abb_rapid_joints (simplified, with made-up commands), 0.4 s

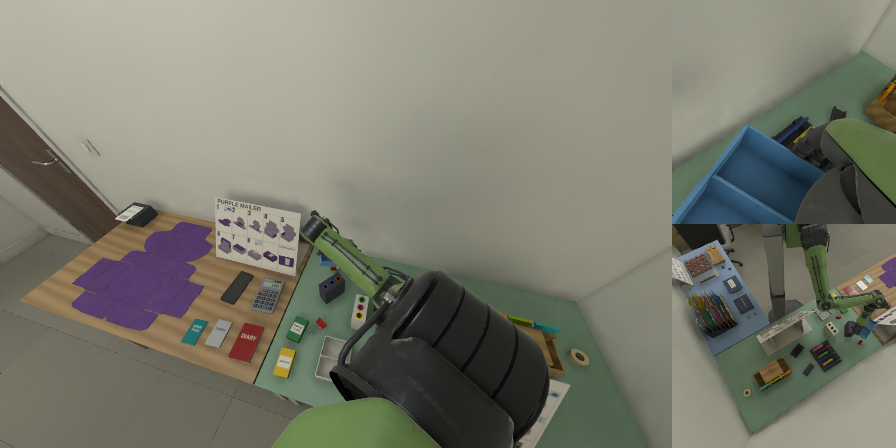R joints 10 29 89 -110 131, 426 -442 235, 26 -3 -97, -68 -71 -16, 96, tips 17 -25 117, 22 116 118, 5 115 121, -12 115 118. Torso joints 937. Base. Head -49 46. Camera 103 -61 914, 46 -52 -72, -75 -66 0
MoveAbsJ [10.5,29.1,89.4,-110.4,130.5], v10, fine, tool0;
g_MoveTo 96.0;
Set_thumb [17.1,-24.7,116.6];
Set_index [22.2,115.9,118.1];
Set_middle [5.1,115.1,121.2];
Set_ring [-11.9,114.9,117.6];
Set_torso [937.4];
Set_base [0.0,0.0,0.0];
Set_head [-48.8,45.9];

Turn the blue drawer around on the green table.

MoveAbsJ [18.6,31.7,65.9,-104.6,132.9], v300, fine, tool0;
Set_thumb [11.4,-14.0,119.5];
Set_index [22.0,96.9,124.1];
Set_middle [6.0,101.0,124.2];
Set_ring [-11.4,102.0,121.6];
